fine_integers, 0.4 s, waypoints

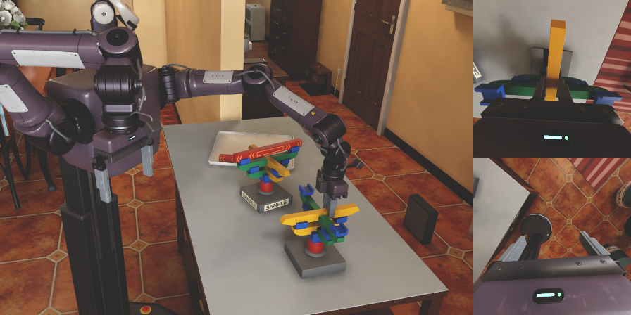R 409 -307 496, 0 1 -100, 0 -100 -1, 110. L 647 277 190, 2 1 -100, 75 -66 1, 21. Base. Camera 1013 -879 977, -46 76 -46, 85 53 2
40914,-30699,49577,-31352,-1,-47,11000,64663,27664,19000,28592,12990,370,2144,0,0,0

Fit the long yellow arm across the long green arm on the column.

40970,-30690,49554,-31363,-1,-43,11000,64246,27858,18760,28607,12980,183,45,-3,2,1
